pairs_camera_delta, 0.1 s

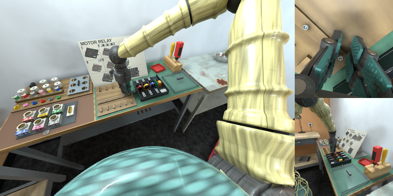R -139 -49 644, 1 68 73, 62 -58 53, 18. Camera 482, 0 -67 -74

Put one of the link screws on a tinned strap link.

position x=+0 y=+3 z=+4 rotation rx=+0.1 ry=-0.1 rz=+0.1
